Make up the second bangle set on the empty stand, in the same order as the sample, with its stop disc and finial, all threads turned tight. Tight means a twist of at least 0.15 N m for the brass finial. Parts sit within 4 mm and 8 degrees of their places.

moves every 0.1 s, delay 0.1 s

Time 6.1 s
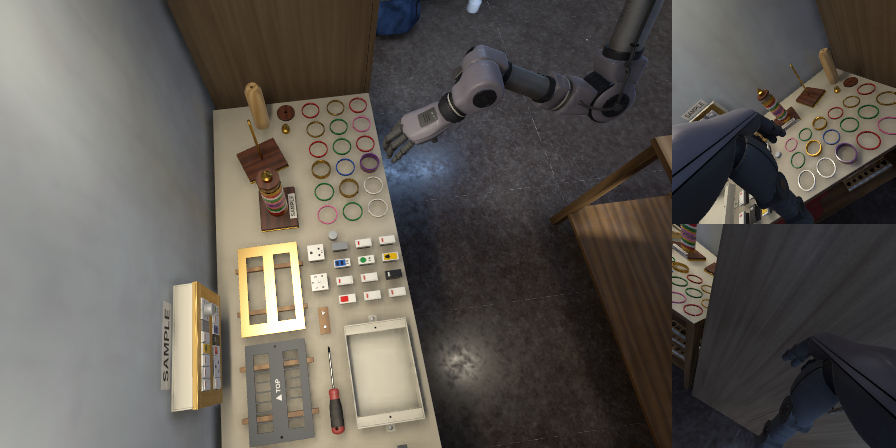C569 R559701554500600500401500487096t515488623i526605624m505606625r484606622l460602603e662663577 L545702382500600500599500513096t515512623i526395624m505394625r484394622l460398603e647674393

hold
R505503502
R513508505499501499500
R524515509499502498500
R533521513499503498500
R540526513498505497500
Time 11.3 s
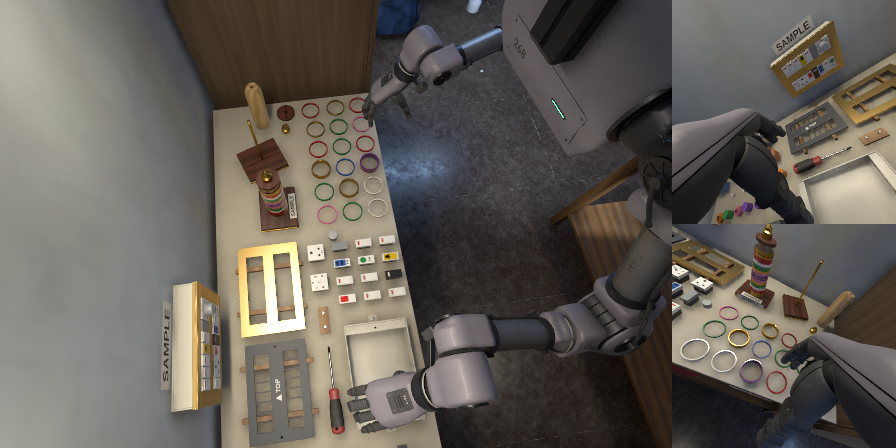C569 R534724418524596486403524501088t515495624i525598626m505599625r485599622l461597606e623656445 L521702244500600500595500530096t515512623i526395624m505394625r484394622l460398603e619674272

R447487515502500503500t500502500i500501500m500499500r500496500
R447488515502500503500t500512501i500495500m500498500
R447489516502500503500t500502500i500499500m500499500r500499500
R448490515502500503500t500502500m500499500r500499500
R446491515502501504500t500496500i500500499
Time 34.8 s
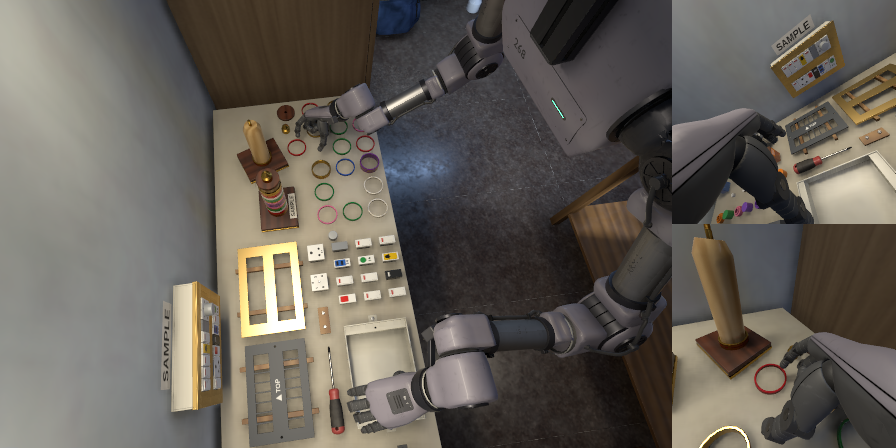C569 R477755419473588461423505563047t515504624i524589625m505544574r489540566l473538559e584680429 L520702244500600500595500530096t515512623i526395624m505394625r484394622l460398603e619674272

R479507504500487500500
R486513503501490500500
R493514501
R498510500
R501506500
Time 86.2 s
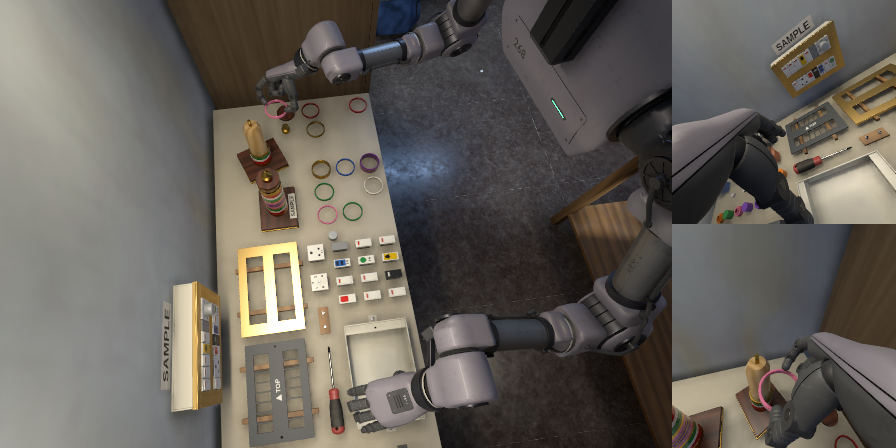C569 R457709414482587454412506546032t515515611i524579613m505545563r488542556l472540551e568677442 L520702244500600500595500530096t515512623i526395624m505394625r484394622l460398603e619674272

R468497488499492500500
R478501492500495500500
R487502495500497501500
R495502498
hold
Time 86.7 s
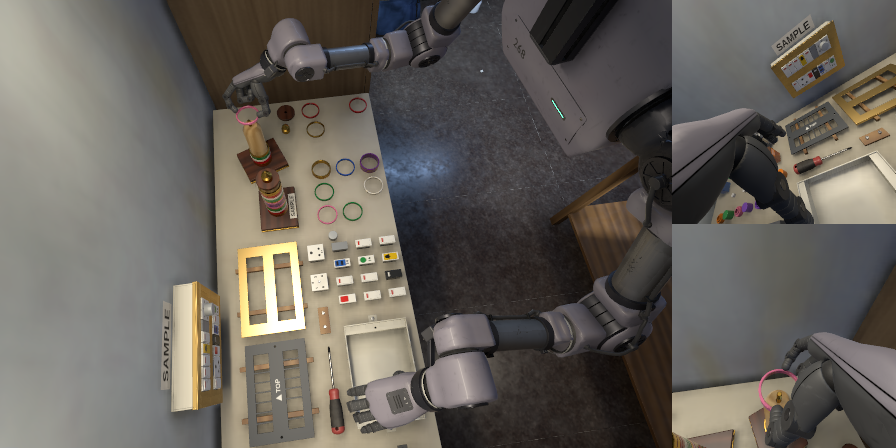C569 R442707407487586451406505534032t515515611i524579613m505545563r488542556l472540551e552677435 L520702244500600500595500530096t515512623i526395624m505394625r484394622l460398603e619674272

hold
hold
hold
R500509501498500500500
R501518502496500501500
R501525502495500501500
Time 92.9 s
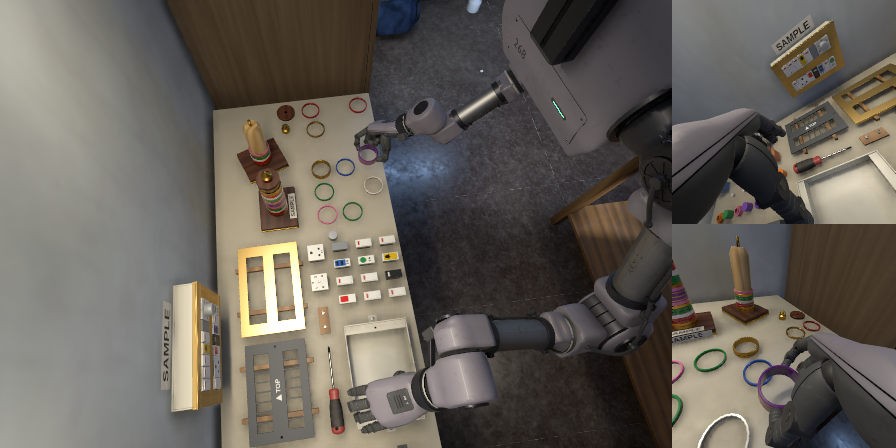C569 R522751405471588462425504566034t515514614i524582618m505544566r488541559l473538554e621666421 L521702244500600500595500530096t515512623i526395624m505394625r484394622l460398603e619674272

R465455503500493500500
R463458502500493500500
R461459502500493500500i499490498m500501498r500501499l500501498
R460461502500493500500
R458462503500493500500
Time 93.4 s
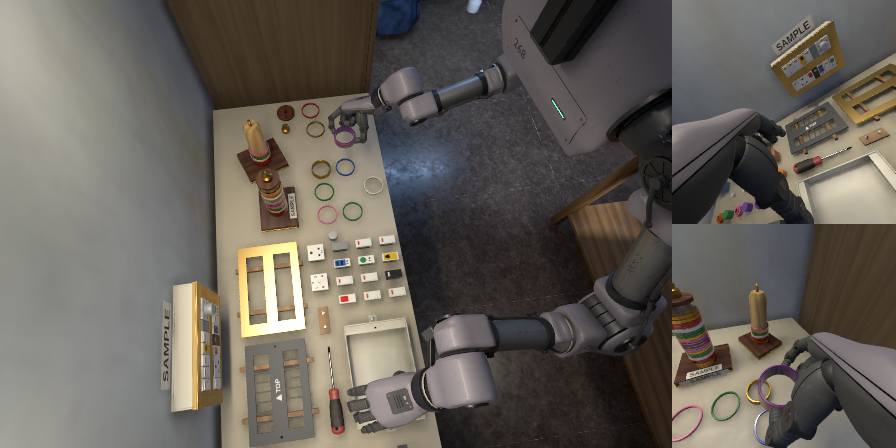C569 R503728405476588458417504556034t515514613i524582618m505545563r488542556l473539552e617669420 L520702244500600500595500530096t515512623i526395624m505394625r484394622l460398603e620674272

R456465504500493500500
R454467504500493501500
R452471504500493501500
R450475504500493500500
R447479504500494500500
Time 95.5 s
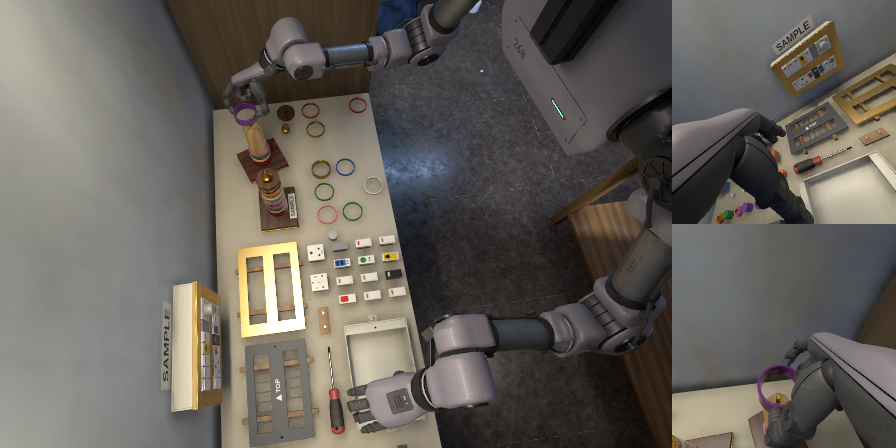C569 R441706407487586451405504532035t515513613i524581618m505545562r488543556l472540551e552677436 L520702244500600500595500530096t515512623i526395624m505394625r484394622l460398603e619674272

R502533500497500501500
R500539500
R500543500
R500543499
R501541500
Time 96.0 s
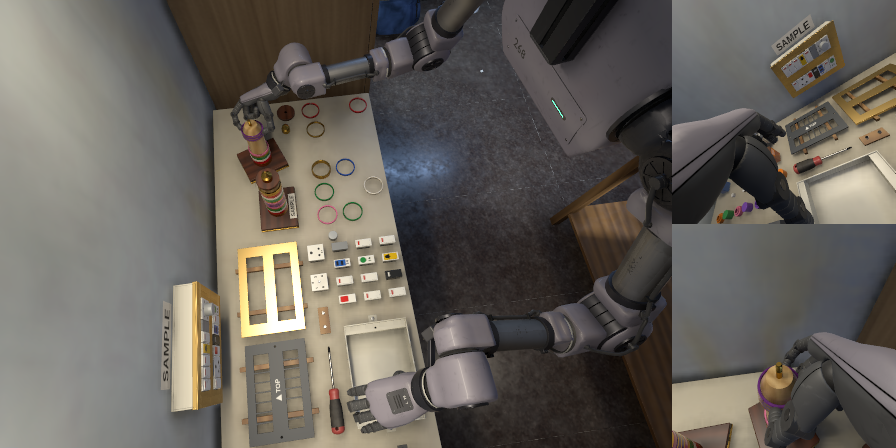C569 R442727407486583447405504532035t515513613i524581618m505545562r488543556l472540551e554678433 L520702244500600500595500530096t515512623i526395624m505394625r484394622l460398603e619674272

R500531500
R500519500
R500510500
hold
hold
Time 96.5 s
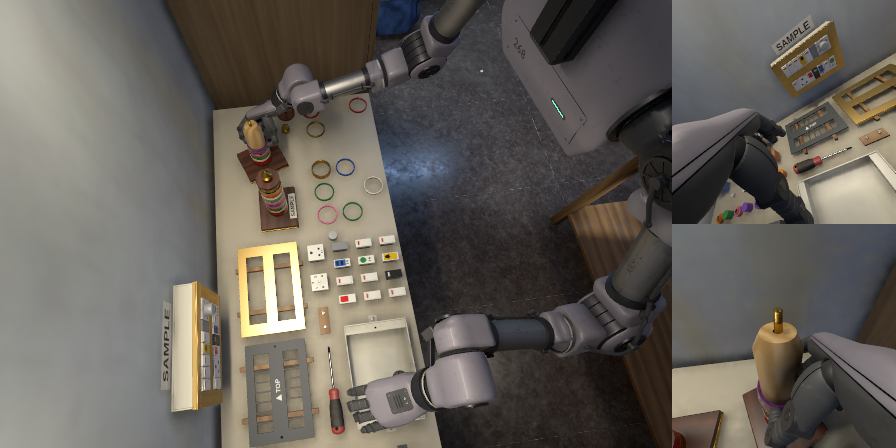C569 R442741407486583447405504532035t515513613i524581618m505545562r488543556l472540551e551679428 L520702244500600500595500530096t515512623i526395624m505394625r484394622l460398603e619674272

hold
R500498500t501504500i500495499
R500497500t501500500i500499500
R500495501t500500501i500500501
R501494503t500500502i500501502
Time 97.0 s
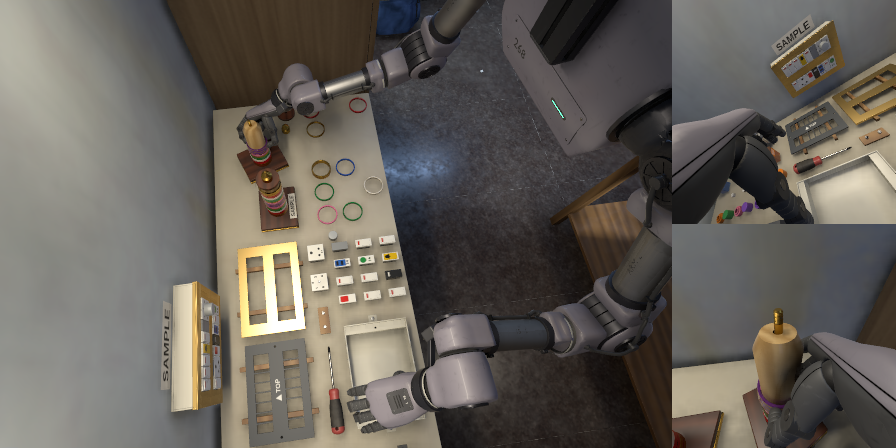C569 R442740407486583447405504532036t516513614i524582618m505545562r488543556l472540551e551679428 L520702244500600500595500530096t515512623i526395624m505394625r484394622l460398603e619674272

R503495511t500499502i500501502
R507496521t500499503i500501503
R517496530500498500500t499495507i500504507m500500501
R527498531500496500500t500495507i500503505m500499505r500498505l500499504
R539502522501492500500i500502501m500499506r500499505l501497505
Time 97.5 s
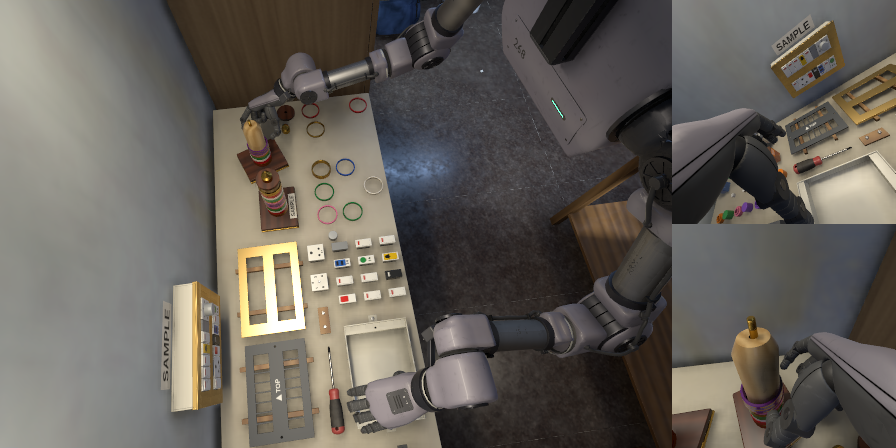C569 R445738415486584447405504531041t515510619i524586623m505545563r488543556l472540551e555677437 L520702244500600500595500530096t515512623i526395624m505394625r484394622l460398603e619674272

R547505508501488500500m500500506r500500506l501498506
R548509492501486500500t500498500m500500506r500499505l500499504
R545511481501484500500m500500505r500499505l500500503
R539512470502483500500r500499503l500500502
R533512463502482500500m500500502
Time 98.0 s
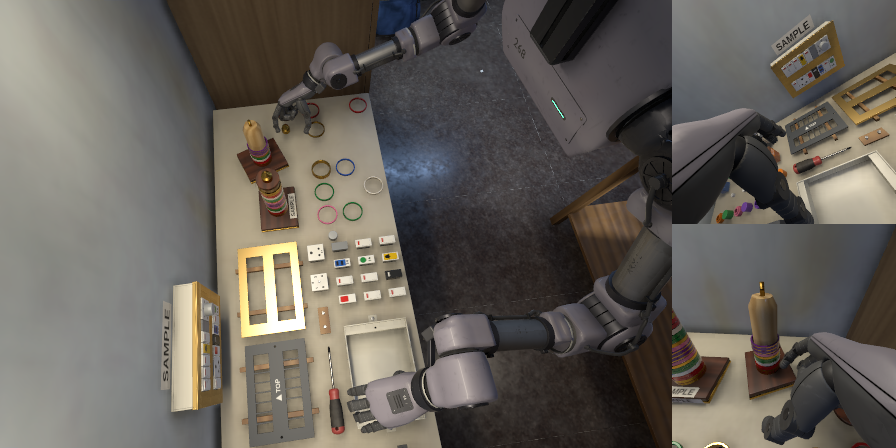C569 R469741418497585447401503510046t515505623i524588624m505544572r489540565l473538558e571674450 L521702244500600500595500530096t515512623i526395624m505394625r484394622l460398603e619674272

R526512456501483500500
R522512453501483499500
R517512451501484499500
R514512450502484500500
R511511448502485500500
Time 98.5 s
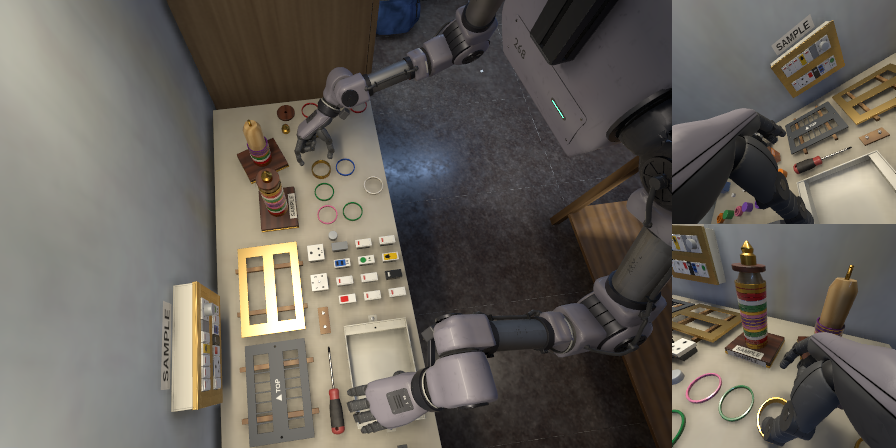C569 R484748396513587452402503479046t515504623i524588624m505544574r489540566l473538559e577679436 L520702244500600500595500530096t515512623i526395624m505394625r484394622l460398603e619674272

R509511448501485500500
R507511449501486500500
R506511452502487500500
R505512461501490499500
R503513475501493499500
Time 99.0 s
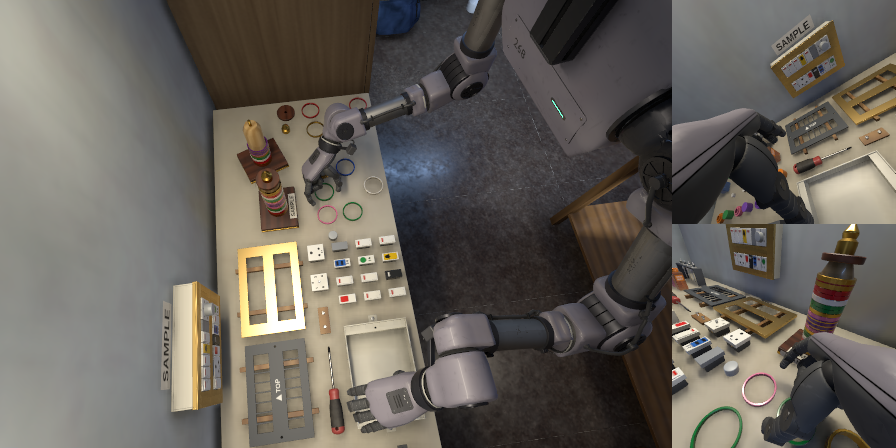C569 R490753371524588459410504456046t515504623i524588624m505544574r489540566l473538559e574682413 L520702244500600500595500530096t515512623i526395624m505394625r484394622l460398603e619674272

R502513489
R501510496
R500506500
hold
hold
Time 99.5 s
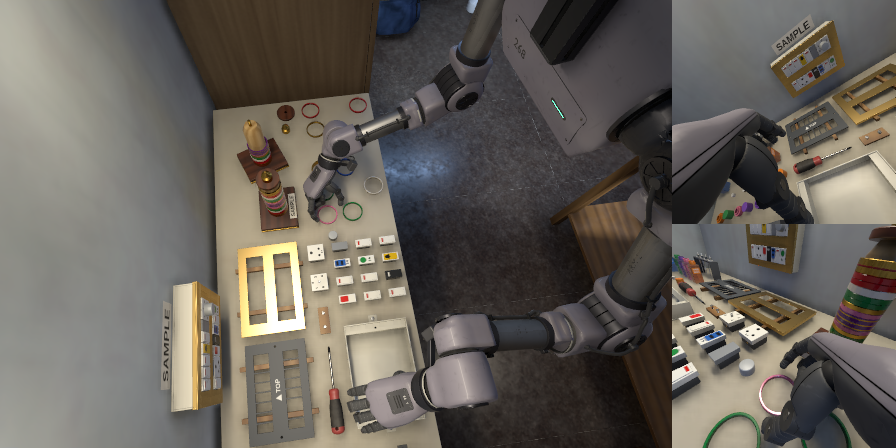C569 R492760362528588462414505449046t515504623i524588624m505544574r489540566l473538559e571682407 L520702244500600500595500530096t515512623i526395624m505394625r484394622l460398603e619674272

hold
hold
R499508499t500504495i500497495
R499516499t500505493i500495493
R498514499t500505493i500496493
R499509500t500504493i500496493
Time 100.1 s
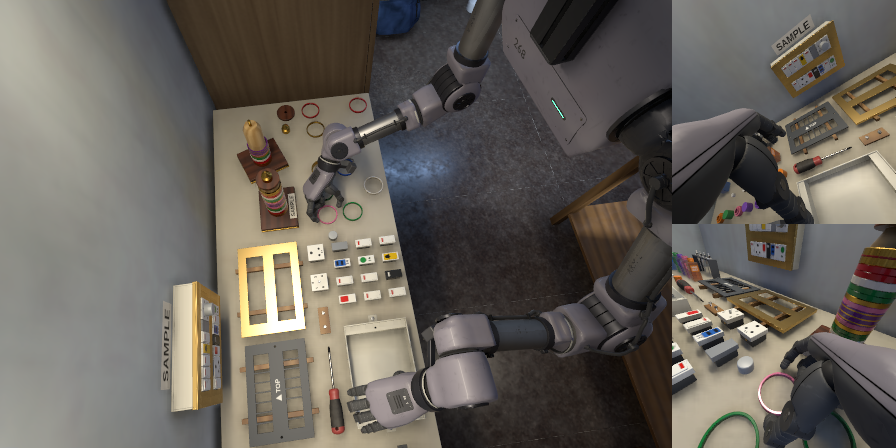C569 R492763362528588462414505449041t515508619i524584620m505544574r489540566l473538559e569682407 L520702244500600500595500530096t515512623i526395624m505394625r484394622l460398603e619674272

Rt500505493i500496493
R500502500t500508499i499492499m500500499r500500499l500500499
R500500500t500509501i499491501m500500497r500500497l500500498
R501496500t500504503i500497503l500500497
R502489500500500500500t500503501i500499501m500500497
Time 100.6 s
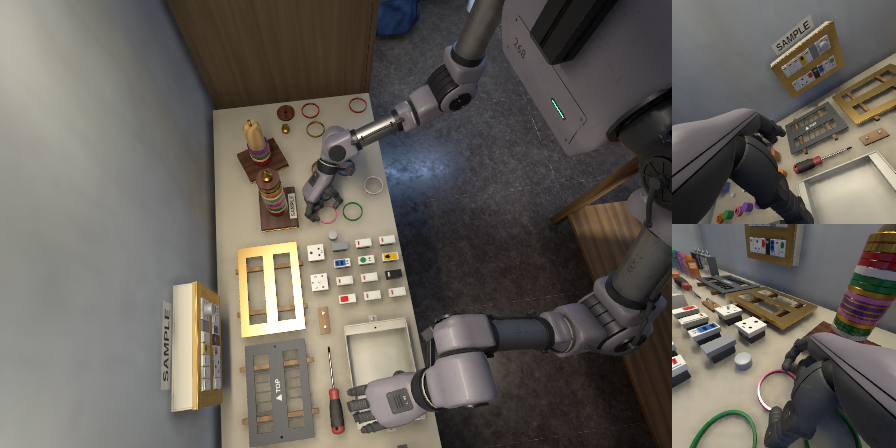C569 R491765362527588462414505449032t516513613i524577614m505544573r489540564l473538558e567682407 L520702244500600500595500530096t515512623i526395624m505394625r484394622l460398603e619674272

R501479501t501503499i500497498r500501499l500501499
R497469511500503500500t501504498i500495497
R495464523500507500500m500500499r500500499
R493462533499510500500t500506498i499494498r500500499l500500499
R491464538499511500500t500508498i499493498m500500499
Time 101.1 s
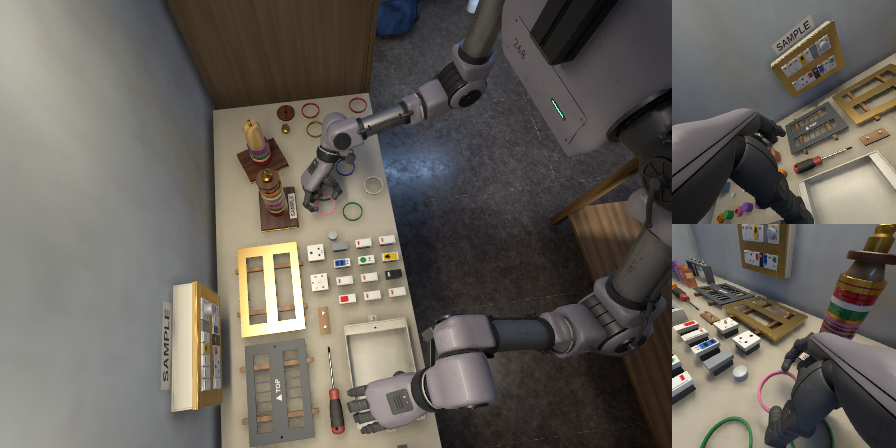C569 R490752366525588461412505454032t515514613i524578614m505544570r489541562l473538556e574682411 L520702244500600500595500530096t515512623i526395624m505394625r484394622l460398603e619674272

R489464541499512500500m500500499r500500499
R489465540499512500500t501509498i499491497m500500498r500500499l500500499
R488465540499513500500t502510498r500501498
R486465539499513500500t502511498i499490497m500500498l500501499
R483465538499513500500t502512498i499489497r500501498l500501498
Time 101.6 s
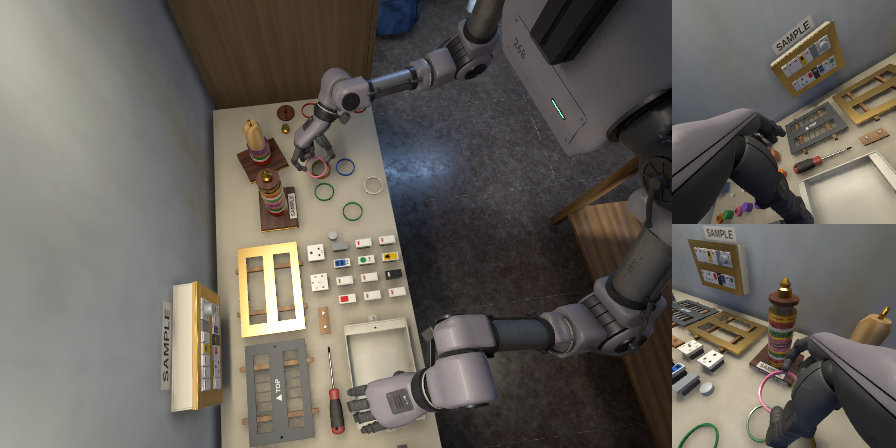C569 R483733387516588455403504474032t514514612i524578614m505544568r488541560l473538555e578680431 L520702244500600500595500530096t515512623i526395624m505394625r484394622l460398603e620674272

R480465538499514500500i499488496m500500498
R477466536500516499500t502513497i499487496
R474467533500516499500t502514497m500500498r500500499l500500499
R468470527499516500500t503515497i499486496m500501498r500500498
R463475521499517501500
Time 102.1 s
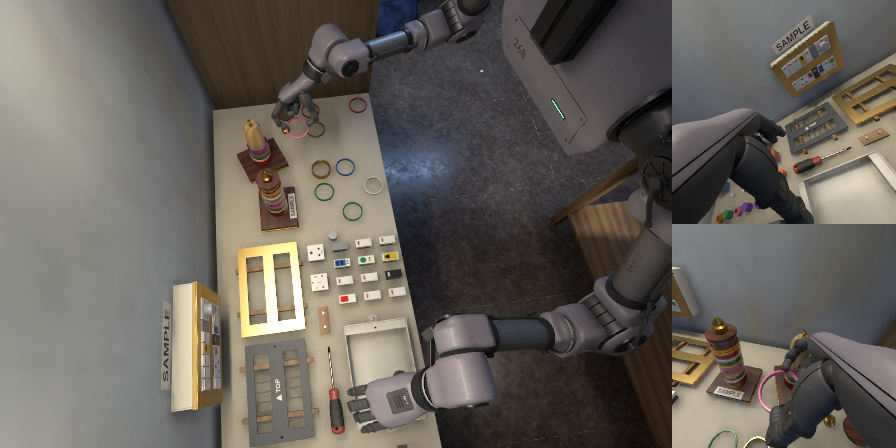C569 R471715406504587451400505501031t515514612i524578614m505544565r488542558l472539553e573672452 L520702244500600500595500530096t515512623i526395624m505394625r484394622l460398603e620674272

R456482510500517500500i499485495r500501499l500501499
R453489500500516500500
R458496492499512500500
R468502489500508500500
R479504490501505500500
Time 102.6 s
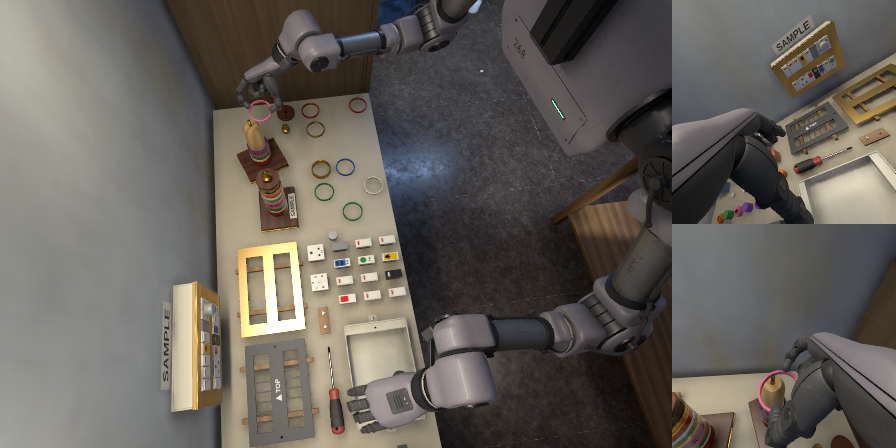C569 R448706410490586451404505529032t515514613i524578614m505545564r488543557l472540551e557675443 L520702244500600500595500530096t515512623i526395624m505394625r484394622l460398603e619674272

R488503493500503500500
R495501497
hold
hold
hold
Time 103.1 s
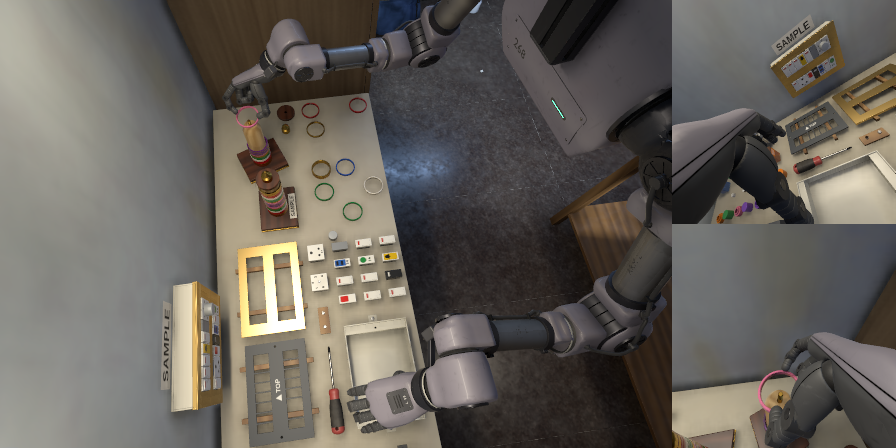C569 R442707406488586451406505533032t515514613i524578614m505545564r488543557l472540551e552677435 L520702244500600500595500530096t515512623i526395624m505394625r484394622l460398603e619674272

hold
R499509501495500501500
R499518503489500503500
R500525504488500503500
R501529503490500502500
R500533502494500501500
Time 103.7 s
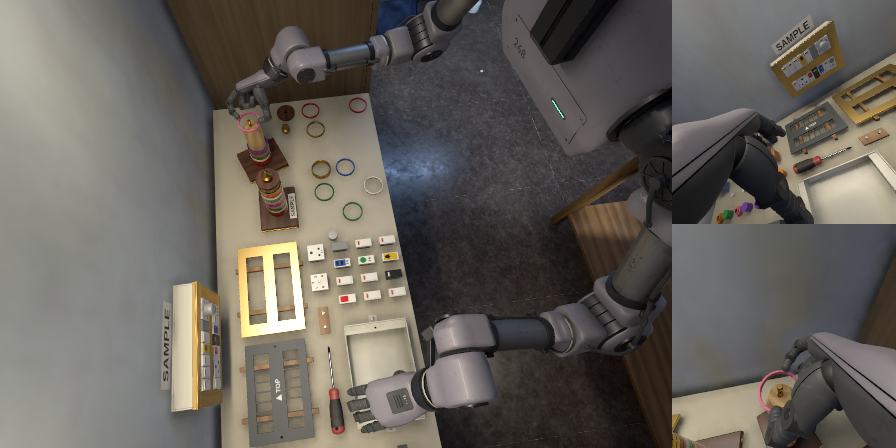C569 R441715407486579440406507532032t515514613i524578614m505545564r488543557l472540551e553676439 L520702244500600500595500530096t515512623i526395624m505394625r484394622l460398603e619674272

R500536501
R500538500
R500535499
R500528500
R500519500
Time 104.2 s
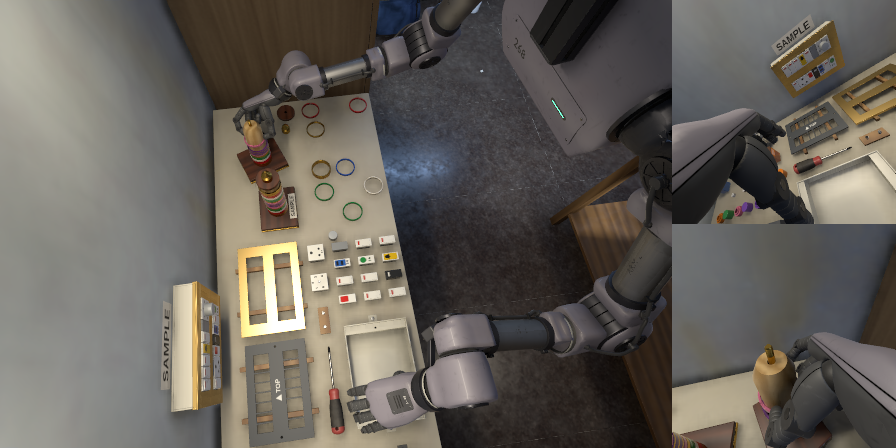C569 R441733407486576437406508532032t515514613i524578614m505545564r488543557l472540551e552677434 L520702244500600500595500530096t515512623i526395624m505394625r484394622l460398603e619674272

R500509500
R500503500
hold
hold
R500499500t502512498i499489497m500500499r500500499
R500497500t501504499i500496499r500500499
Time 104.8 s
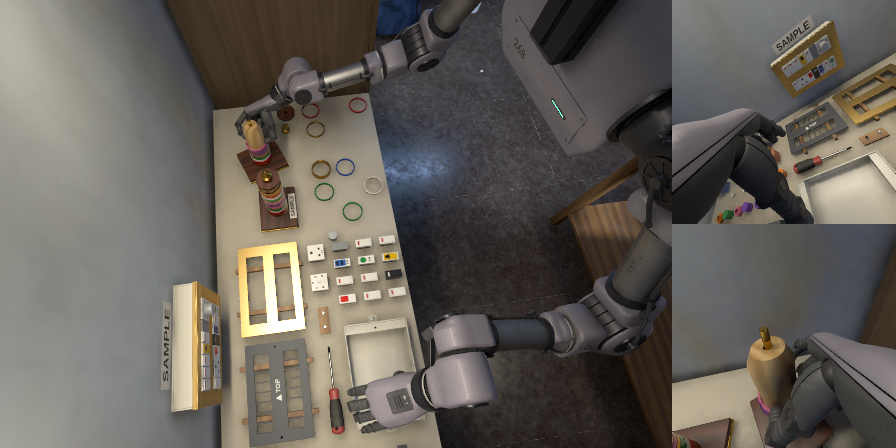C569 R441737407485576437406508532032t515514613i524578614m505545564r488543556l472540551e551677433 L520702244500600500595500530096t515512623i526395624m505394625r484394622l460398603e619674272

R501495501t500500501i500500501m500500501r500500501
R501494504t500499501i500501501m500500501r500500501
R503495512t500498502i500501502
R507496521500501500500t500496504i500504504m500499502r500499502l500499502
R517500531501503500500t499493508i500505507m500499505r500499505l500499504
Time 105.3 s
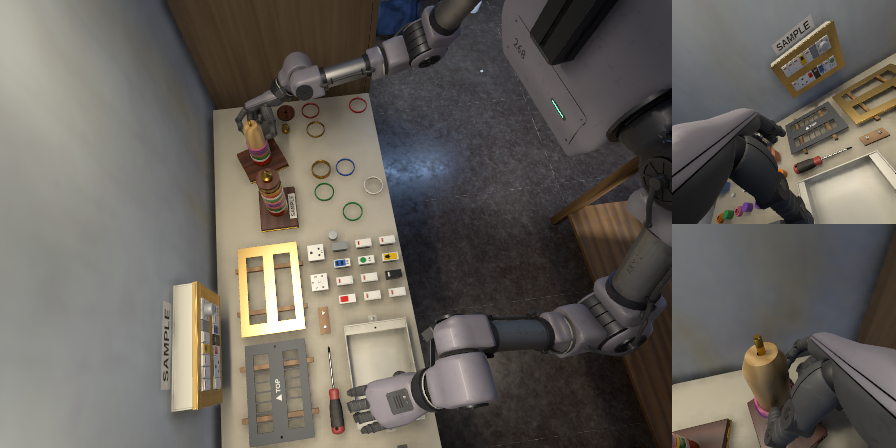C569 R442735411485577437406508532034t515513614i524579615m505545564r488543557l472540551e552677435 L520702244500600500595500530096t515512623i526395624m505394625r484394622l460398603e619674272

R527507534503507499500t500494508i500505508m500499507r500499505l500499504
R537516529504511498500i500506506m500500506r500499505l500499504
R544522521505514497500i500504502m500500505r500498504l500499504
R547525516506515497500t500499501r500499503l500499503
R546526516507516497500t500498500r500499502
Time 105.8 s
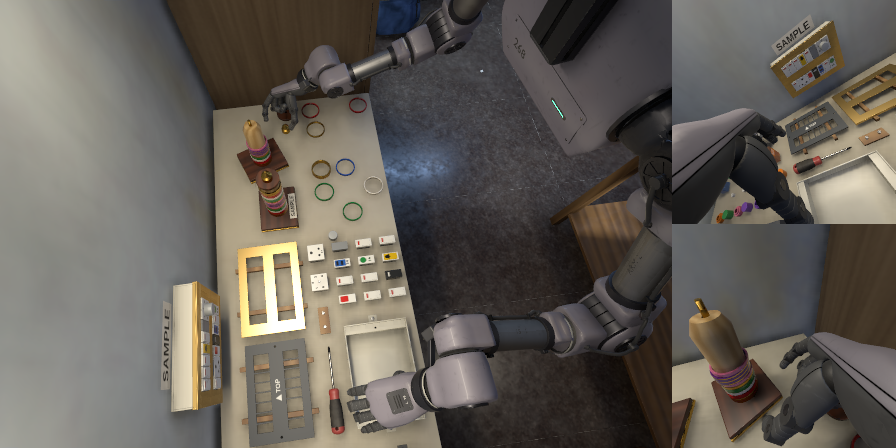C569 R457740426478581445412508547045t515506623i524588625m505544572r489541564l473538557e567676445 L520702244500600500595500530096t515512623i526395624m505394625r484394622l460398603e619674272

R547527517507516497500m500500501
R544526515506515497500
R536525513505513498500
R526523509504509499500
R513517505502505499500l500500501
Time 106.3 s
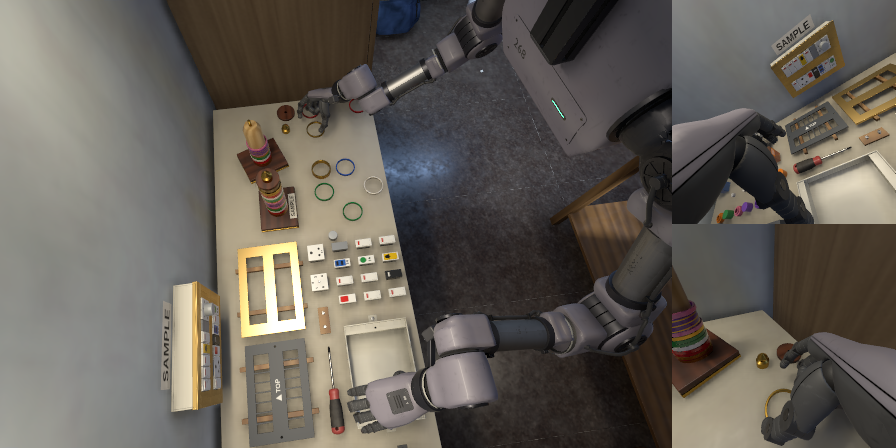C569 R481755436469588463429505571047t515504623i524588624m505544574r489540566l473538559e585676441 L521702244500600500595500530096t515512623i526395624m505394625r484394622l460398603e619674272

R505512502
R500506500
hold
hold
hold
hold
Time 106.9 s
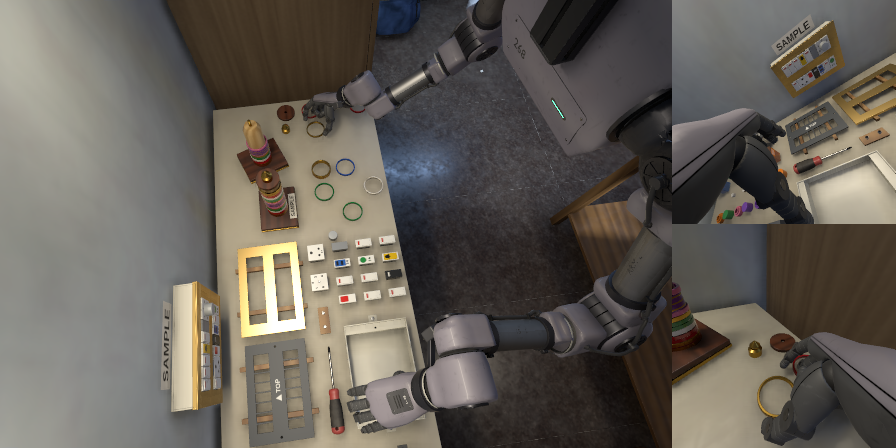C569 R483760437469588465431505573047t515504623i524588624m505544574r489540566l473538560e585677440 L520702244500600500595500530096t515512623i526395624m505394625r484394622l460398603e619674272

hold
R499508500t500502498i500498498
R499515500t500505493i500495493
R499514499t500505493i500495493
R500509499t500504493i500496493
R500505500t500505493i500496493
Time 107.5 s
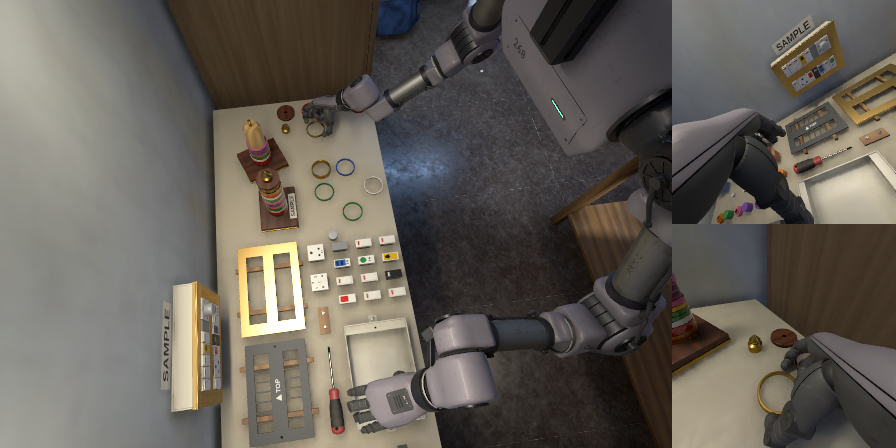C569 R483764437469588465431504573039t515509617i524583618m505544574r489540566l473538560e582677438 L520702244500600500595500530096t515512623i526395624m505394625r484394622l460398603e619674272

Rt500505499i500497500
R501499500t500511500i499490499m500500498r500501498l500500498
R501495500t500505502i499495501m500500497r500500497
R500487500t500504499i500496498m500500497r500500497l500500497
R499478500m500500498
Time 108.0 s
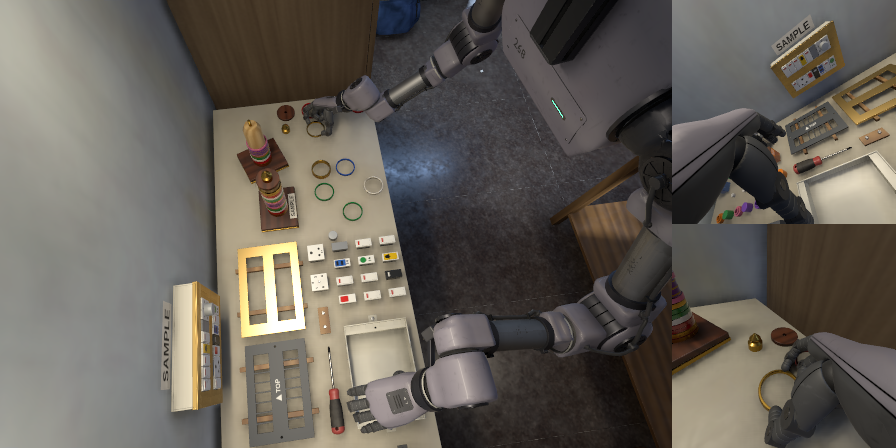C569 R483764437469588465431504573031t515515614i524578615m505544572r489540564l473538558e582677438 L520702244500600500595500530096t515512623i526395624m505394625r484394622l460398603e619674272

R493464497500498500500t501504498i500496498r500501499
R488454493500496500500t501505499i500495499m500500499
R483451489500495500500t501506499i500494499m500500499r500501499l500501499
R481451487499494500500t501507498i500493498m500500498
R478452485499493501500t501508499r500500499l500500499
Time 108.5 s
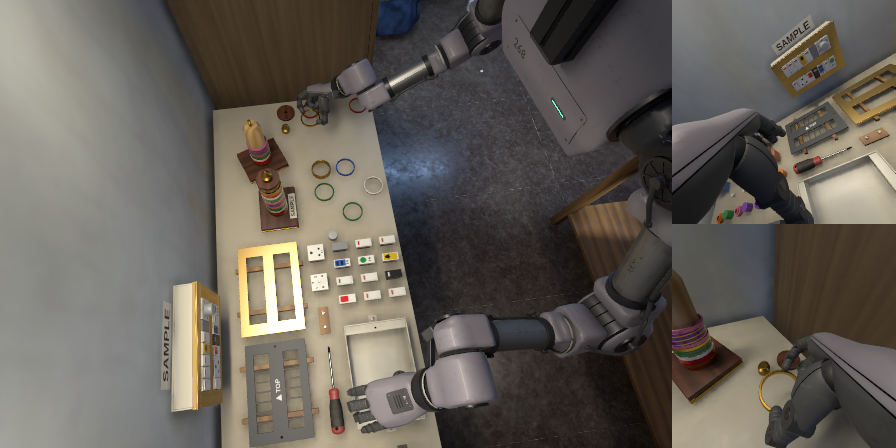C569 R479748435470588464429505570031t515514613i524578614m505544570r489541562l473538556e587675443 L520702244500600500595500530096t515512623i526395624m505394625r484394622l460398603e619674272

R476452485500492501500t501509498i499492497m500500498r500500499l500500499
R474454484500492500500t501510498i499491497r500500498l500500499
R471454482499491500500i499490497m500500498l500501498
R468458480499490500500t501511498i499489497
R466463478499489500500t502512498i499488497m500500498r500501499
